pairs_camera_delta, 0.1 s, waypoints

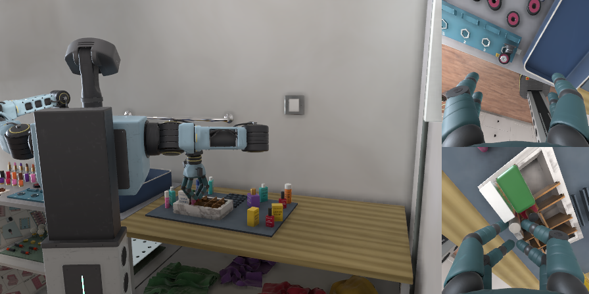R -100 193 1581, 2 98 21, 85 -13 52, 19, tips 19 -18 131, 19 17 131, -19 9 128, -19 -9 128. L -676 9 1728, 2 98 20, 100 -2 -1, 112, tips 19 66 131, 19 -66 131, -19 -66 131, -19 66 131. Base. Camera 599, -2 -98 -20

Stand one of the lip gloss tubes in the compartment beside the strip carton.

R: position x=+0 y=-1 z=-1 grip=+5 thumb thumb_x=+0 thumb_y=-3 thumb_z=+0 index index_x=+0 index_y=+3 index_z=+0 middle middle_x=+0 middle_y=+3 middle_z=+0 ring ring_x=+0 ring_y=-3 ring_z=+0 | L: position x=+1 y=+0 z=+0 rotation rx=+0.1 ry=+0.0 rz=+0.0 | base forward=+0 left=+0 turn_left=+0.0
